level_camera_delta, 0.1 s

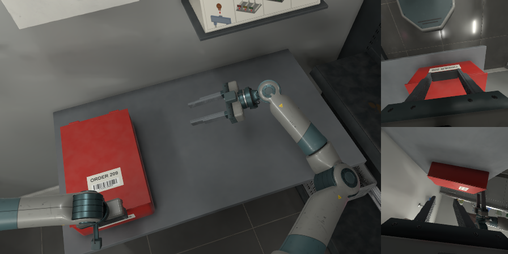R -39 873 628, -94 32 -6, 11 13 -99, 56. L -312 1005 314, -6 98 19, -96 0 -30, 80. Base. Camera 1126, -5 83 55, 100 6 0

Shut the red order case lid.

R500500500 L495501518500500499495 B500500500
